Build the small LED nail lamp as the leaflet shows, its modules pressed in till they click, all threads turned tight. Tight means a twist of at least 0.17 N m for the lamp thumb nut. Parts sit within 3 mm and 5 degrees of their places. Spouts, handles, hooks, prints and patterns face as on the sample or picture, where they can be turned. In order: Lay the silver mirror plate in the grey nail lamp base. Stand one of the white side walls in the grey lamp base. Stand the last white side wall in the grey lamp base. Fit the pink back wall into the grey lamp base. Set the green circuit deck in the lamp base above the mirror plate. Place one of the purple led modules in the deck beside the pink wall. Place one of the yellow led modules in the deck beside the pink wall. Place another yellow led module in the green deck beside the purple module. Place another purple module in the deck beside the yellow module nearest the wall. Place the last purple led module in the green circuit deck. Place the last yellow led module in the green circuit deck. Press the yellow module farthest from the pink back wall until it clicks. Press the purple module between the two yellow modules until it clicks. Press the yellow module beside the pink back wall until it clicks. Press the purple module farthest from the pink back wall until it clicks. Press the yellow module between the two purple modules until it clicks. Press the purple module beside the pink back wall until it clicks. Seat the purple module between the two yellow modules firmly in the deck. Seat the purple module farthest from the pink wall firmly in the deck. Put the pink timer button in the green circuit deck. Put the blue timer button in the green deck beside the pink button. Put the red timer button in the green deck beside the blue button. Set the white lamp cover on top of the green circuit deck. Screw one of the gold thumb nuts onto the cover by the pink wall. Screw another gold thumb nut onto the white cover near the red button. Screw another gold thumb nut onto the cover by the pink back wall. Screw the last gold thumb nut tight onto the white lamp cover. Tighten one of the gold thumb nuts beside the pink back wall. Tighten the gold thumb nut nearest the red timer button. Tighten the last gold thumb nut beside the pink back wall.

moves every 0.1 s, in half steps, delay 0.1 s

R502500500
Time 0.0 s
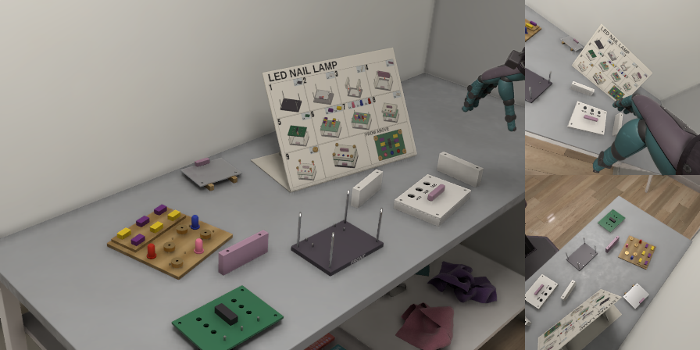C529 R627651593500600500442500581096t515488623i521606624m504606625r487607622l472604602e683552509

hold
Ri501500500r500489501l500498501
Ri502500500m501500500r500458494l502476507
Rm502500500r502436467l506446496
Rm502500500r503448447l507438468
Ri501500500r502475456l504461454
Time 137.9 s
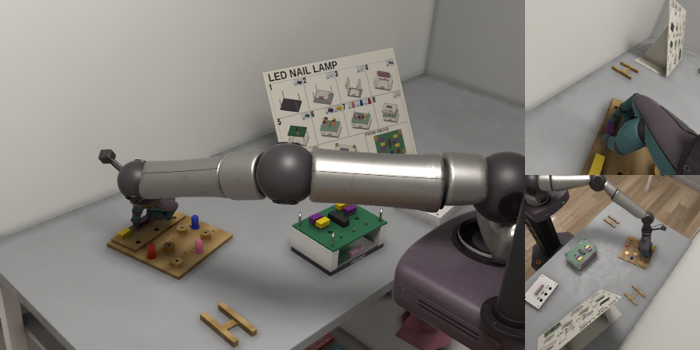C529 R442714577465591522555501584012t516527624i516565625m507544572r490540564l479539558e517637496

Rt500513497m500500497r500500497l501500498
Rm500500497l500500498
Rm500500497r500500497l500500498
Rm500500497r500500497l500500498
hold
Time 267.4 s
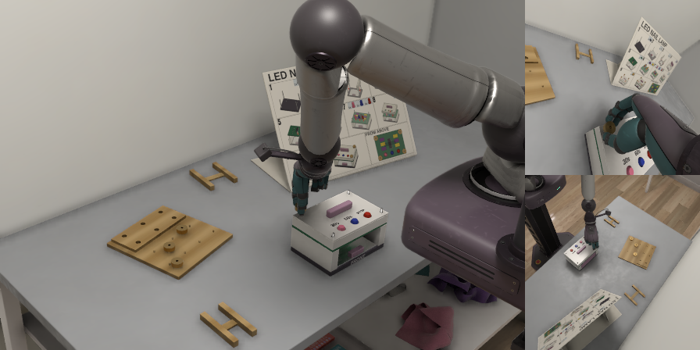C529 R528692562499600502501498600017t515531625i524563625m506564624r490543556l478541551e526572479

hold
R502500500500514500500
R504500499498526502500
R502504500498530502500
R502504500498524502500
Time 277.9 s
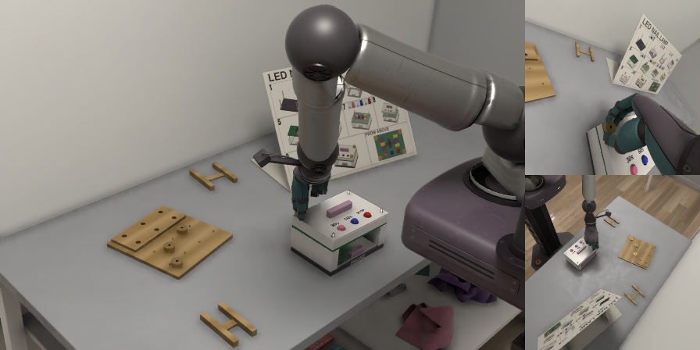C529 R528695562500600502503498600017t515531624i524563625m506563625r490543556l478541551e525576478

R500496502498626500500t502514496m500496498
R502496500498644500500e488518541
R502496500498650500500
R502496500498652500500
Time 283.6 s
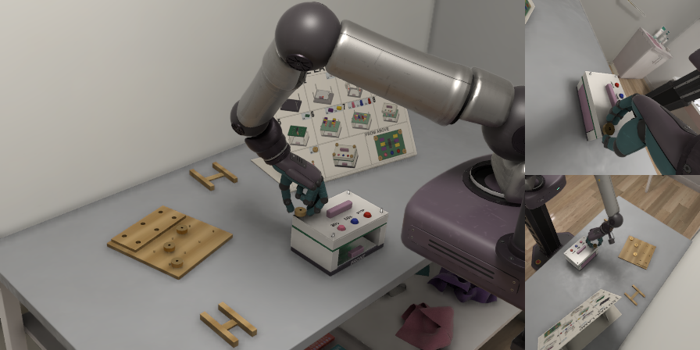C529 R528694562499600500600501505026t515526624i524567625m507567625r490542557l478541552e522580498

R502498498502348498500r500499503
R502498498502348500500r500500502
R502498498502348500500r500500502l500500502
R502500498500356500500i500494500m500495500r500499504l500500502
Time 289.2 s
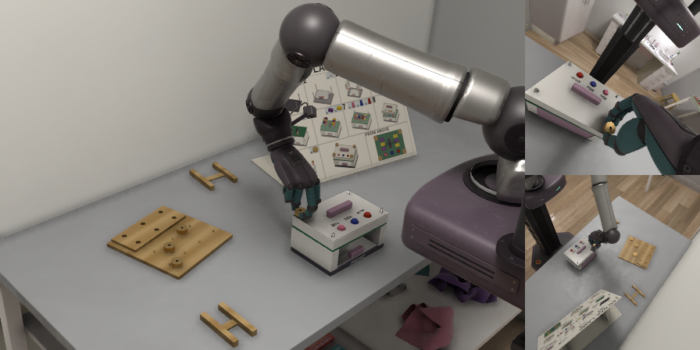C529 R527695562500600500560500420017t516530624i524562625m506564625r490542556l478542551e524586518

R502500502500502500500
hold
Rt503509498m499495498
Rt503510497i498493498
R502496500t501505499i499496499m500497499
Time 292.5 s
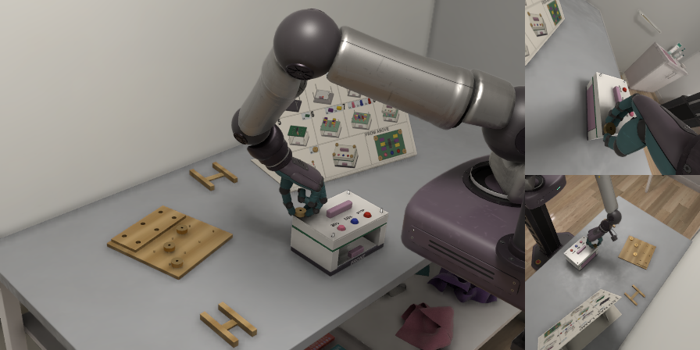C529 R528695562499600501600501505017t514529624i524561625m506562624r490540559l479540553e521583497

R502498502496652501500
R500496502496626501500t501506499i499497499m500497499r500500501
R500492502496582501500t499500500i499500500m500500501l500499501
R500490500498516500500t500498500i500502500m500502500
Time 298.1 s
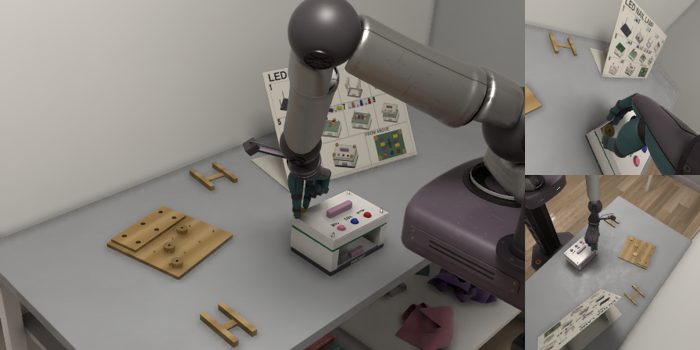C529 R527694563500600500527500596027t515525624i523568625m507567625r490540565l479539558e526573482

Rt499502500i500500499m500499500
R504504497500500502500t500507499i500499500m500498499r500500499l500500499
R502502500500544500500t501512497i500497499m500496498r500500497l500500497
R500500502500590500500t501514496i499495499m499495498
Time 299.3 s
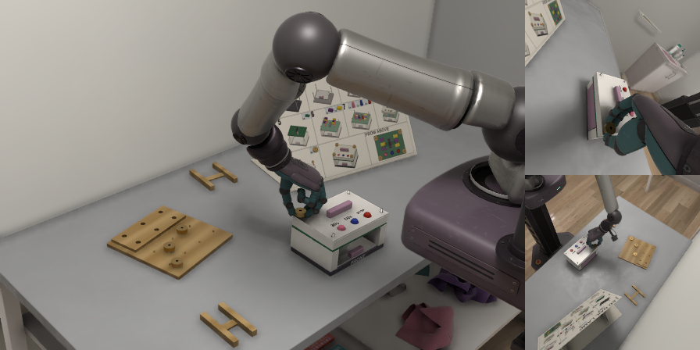C529 R527695562499600501599501516018t514530624i523563625m506563625r491540559l479540553e521583494

R502498502498652500500
R502498502498644500500t501508498m500496498l500501499
R502494500496606501500t500503500i500499500m500498500l500501500
R502492500496554501500t500499500i500501500m500501500r500500501l500500501
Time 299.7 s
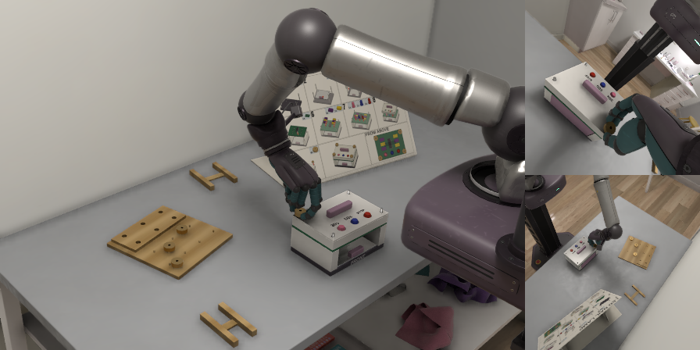C529 R527695562500600501573501431018t515531624i523563625m506564625r491541557l479541552e522587512

R500492498498480500500t500497500i500503500m500503500l500499501
R502494498500418500500
R502496498500378500500e481494406
R502496500500358500500t500499500m500501500r500499501l500500501
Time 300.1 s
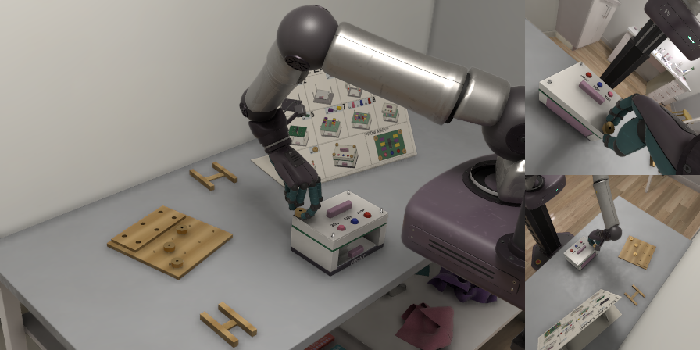C529 R527694562499600500580501440023t514528624i523566625m506566625r491541558l479540553e523586514

R502496500500352500500t501499500i500501500r500499504l500500503
R502496502500350500500m501501500
R502498502502348500500t501498500r500499503
R502498500502348498500r500500502l500500502
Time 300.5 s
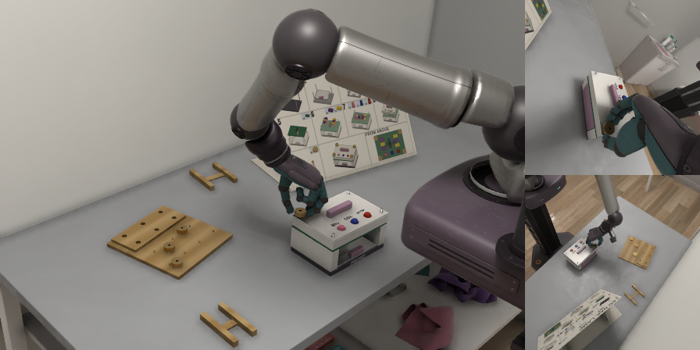C529 R527694562499600499599501515025t515527624i523567625m506567625r491540562l478540555e521583496

R504498499502348500500r500500502
R504498497502348500500r499501503l501499504
R504498497502348500500r499501503
R502498498502356500500t500504500i500497500m500496500
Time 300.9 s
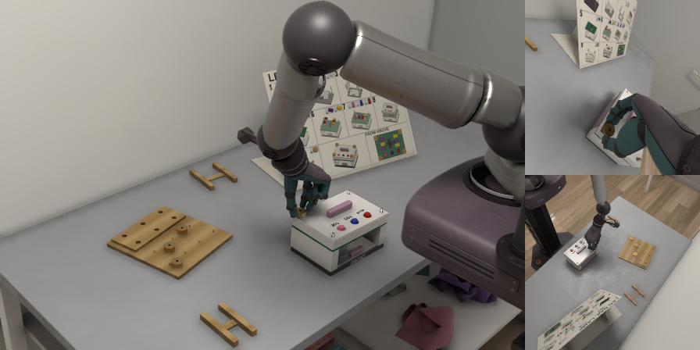C529 R527694563499600499555501584027t515525624i523567625m507568625r490540565l479539558e524576483

R501502496502394500500
R503506495t499499500i500496500m500496500
Rt499498500i500496500m500497500
R504504499500500502500t500503499i501500500m500499500
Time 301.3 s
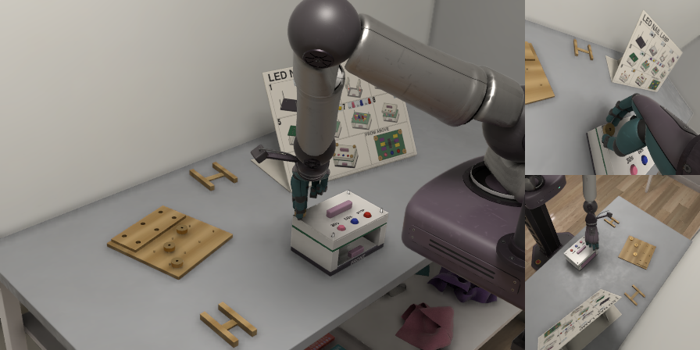C529 R527695562500600500503500600022t515526624i523564625m507564625r490540566l479539560e525573482

R502500500500544502500t501510498i500499499m500497499r500500498l500500498
R500500500500590502500t501515497i499497499m499495498r500500497l500500497e496516489
R500500500500626500500l501500497
R500498502500642500500i499496499m499494498r500500497l501500497
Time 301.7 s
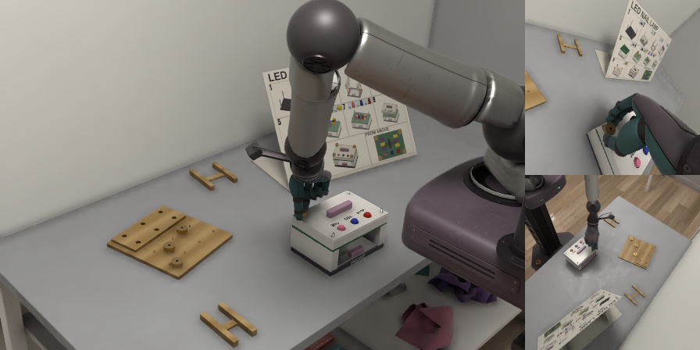C529 R527695562500600500529500596018t514529624i523562624m506563625r490540564l479539558e525574481

R502498502498650500500t503512497i500496499r500500497
R502498502498652500500l500500498
R502498500498652500500r500500497l500500498
R502498500498652500500l500500498
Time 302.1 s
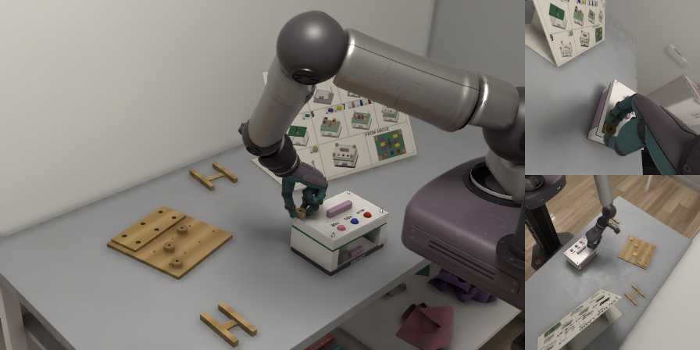C529 R527695562499600500584500554018t513529624i523562624m506563625r490540561l479539555e522580486

R502498500498652500500
R502498502498648500500i499496499m500493497r500501497l500501498
R502498502498630500500
R502498502498608500500
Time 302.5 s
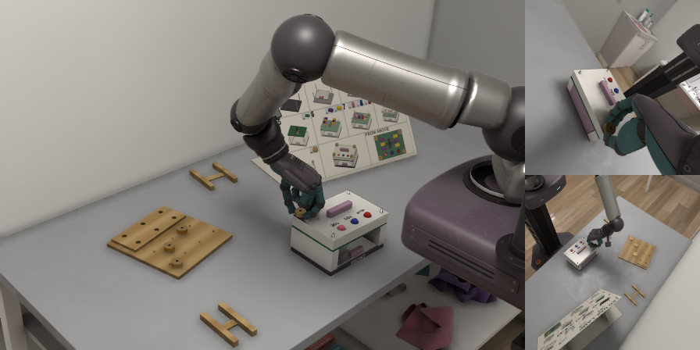C529 R527695562499600501594501465017t514530624i524562625m506563625r490540558l479540553e520586502

R502498502498582500500
R502498502498562500500i499495498r500501499l500501499
R502498502498546500500
R502498502498534500500
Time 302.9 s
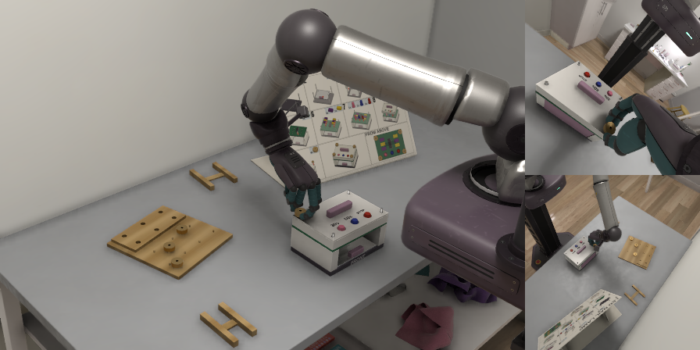C529 R527695562500600500569500427017t515530624i523563625m506563625r490541557l478541551e522588514

R502498502498522500500r499502499
hold
hold
hold
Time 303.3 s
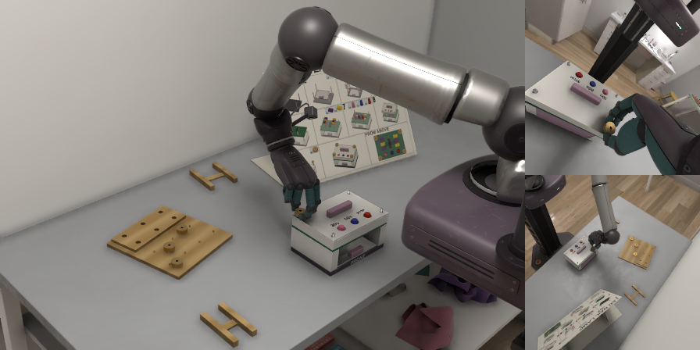C529 R527695562500600499559499419017t515530624i523563625m506563625r490543556l478541551e523588517

hold
R500494500t501505499i500497499m500497499
R500492498502492502500t500499500i500499500m500499500
R500492498502454502500t500498500i500502500m500502500
R502492498502410502500t500497500i500503500m500502500
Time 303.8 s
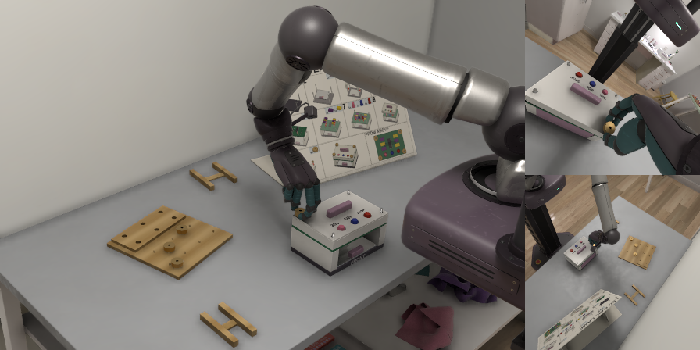C529 R527695562500600500560500420019t515530624i524564625m506564625r490543556l478541551e523587517

R502494500500374500500
R502496500500358500500
R502498500500350498500t500499500i500499500m500502500r500499502l500500502
R502498500502348498500i499500500l501498503e501472375
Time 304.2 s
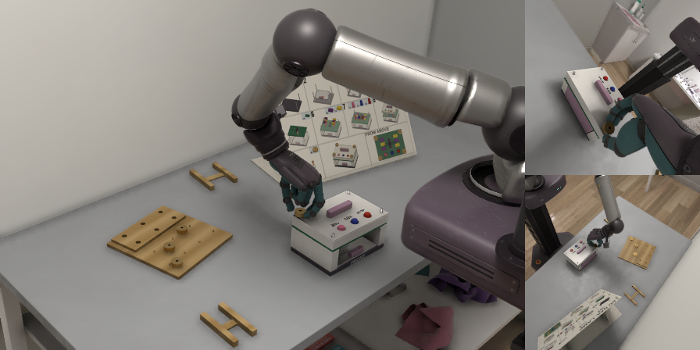C529 R527694562499600500597501474024t515527624i524567625m506566625r490543556l478541551e521585505

R504498499502348498500i500500501
R504498499502348498500r501497504l500499502
R504498499502348500500t500499500i500501500r500499506l500500502
R504498497502348500500l500501504
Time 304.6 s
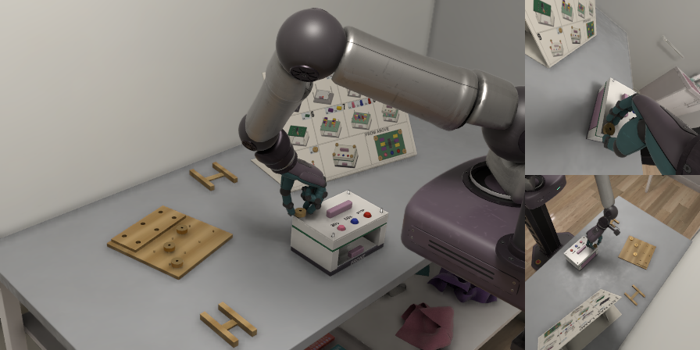C529 R527694563499600500584501554025t515527624i524567626m506568625r490540560l478540554e522580488

R504498497502348500500i500501500m501500500r500500504
R503498495502356500500t500499500i500496500m501495499r500500503l501499504
R503502493500394500500m500495500
R503506493i500495500m500495500
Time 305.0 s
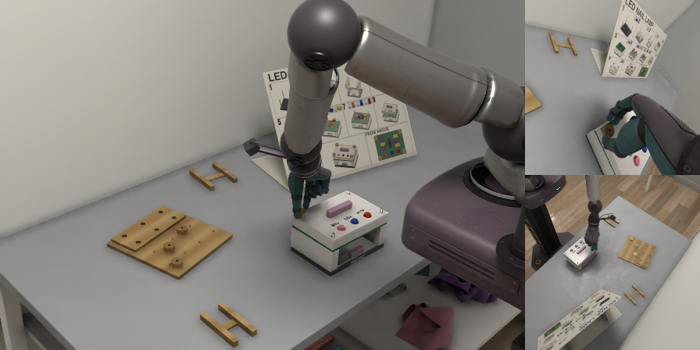C529 R527694563500600500518500598025t515525624i523565625m507565625r490540565l479540559e525573481

R503508495t500504500i500499500m499500500
R502504500500500502500t500508499i500498499m500498499r500500498l500500498
R502502502500544502500t501513497i499496498m500496497r500500497
R500500502500590500500t501510498m500496498l501500497
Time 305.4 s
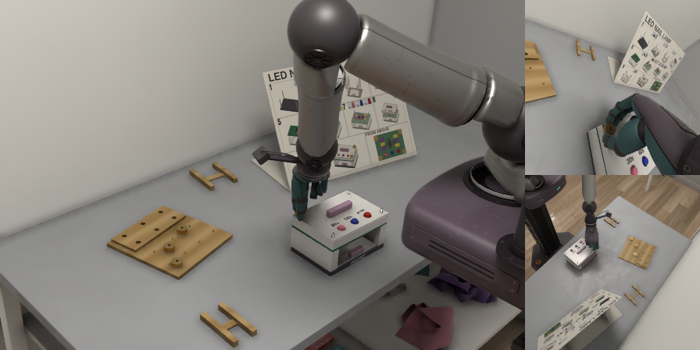C529 R527695562500600500503500600019t515528624i523562625m506563625r490540565l479539559e525573482

R500500502500626500500r500500497l501501497e486534493
R500498500500644500500t502512497m500497499r500500497
R502498500500650500500l501500498
R502498500500652500500t503513497i500496500m500495499r500500497l500500498
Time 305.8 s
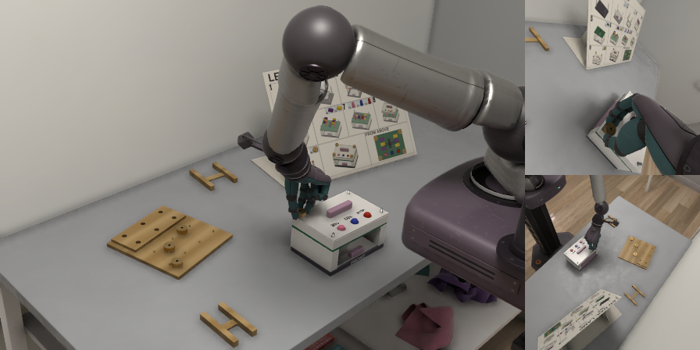C529 R527695563499600500555500583018t514529624i523561624m506562624r490540562l479540555e524577481

R502498500498652500500l500500498
R502498500498652500500i500495499m500494498r500501497l500500498
R502498500498652500500
R502500502498648498500t503511497m500493497r500501498l500501498
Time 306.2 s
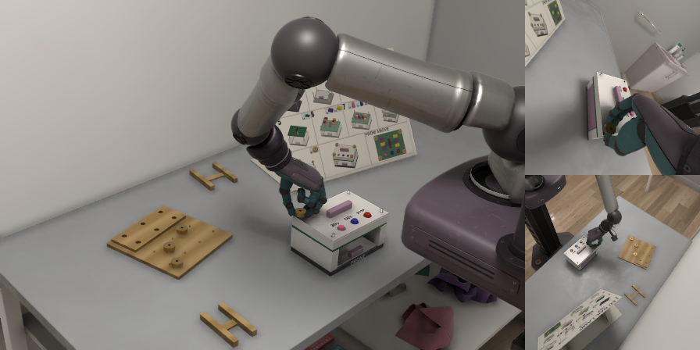C529 R527695562499600501600501505017t514530624i524562625m506563625r490541558l479540553e520584492

R502498502496630501500
R502498502496608501500
R502498502498582500500t503511497r499501499l500501499
R502498500498564500500
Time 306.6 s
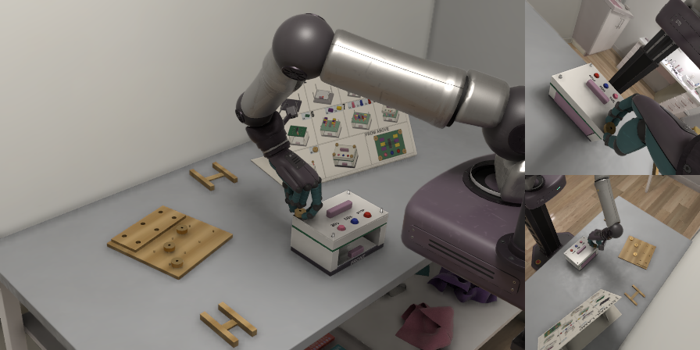C529 R527695562500600500580500440017t515530624i524562625m506563625r490541557l478541551e521588509

R502498500498546500500
R502498502500536502500
hold
R502498502500512500500
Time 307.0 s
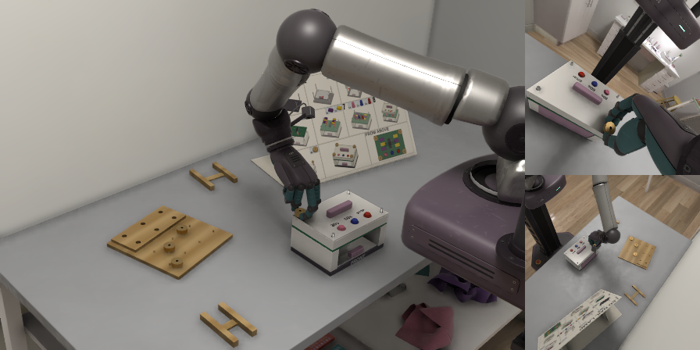C529 R527695562500600500562500421017t516530624i524562625m507563625r490542556l478541551e523588516

hold
hold
hold
R500496500t501508498i499495499m499495499r500501500
R500492500500492502500t500503499i500498499m500498499
